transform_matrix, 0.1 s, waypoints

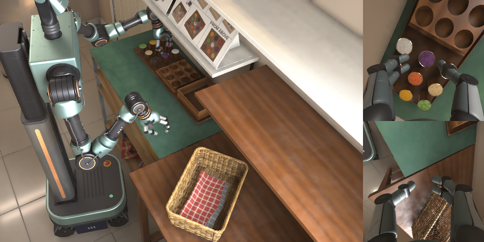R 428 -248 173, 43 7 -90, 90 0 43, 33, tips 0 -26 145, 12 25 147, -12 25 146. L 578 406 99, 24 -10 -97, -69 -71 -10, 57, tips 0 38 146, 12 -37 146, -12 -37 146. Base. Camera 247 -1308 1484, 16 63 -76, 97 -22 3
right matrix: -0.026 0.904 0.426 0.428 0.998 -0.003 0.068 -0.248 0.063 0.427 -0.902 0.173; gripper: 0.033; thumb: 0.000 -0.026 0.145; index: 0.012 0.025 0.147; middle: -0.012 0.025 0.146
left matrix: 0.677 -0.695 0.242 0.578 -0.695 -0.712 -0.099 0.406 0.242 -0.101 -0.965 0.099; gripper: 0.057; thumb: 0.000 0.038 0.146; index: 0.012 -0.037 0.146; middle: -0.012 -0.037 0.146
base: 0.000 0.000 0.000

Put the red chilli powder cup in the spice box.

right matrix: -0.026 0.904 0.426 0.428 0.998 -0.003 0.069 -0.249 0.063 0.427 -0.902 0.172
left matrix: 0.781 -0.586 0.214 0.602 -0.578 -0.809 -0.105 0.454 0.235 -0.042 -0.971 0.097; thumb: 0.000 0.038 0.145
base: 0.000 0.000 0.001
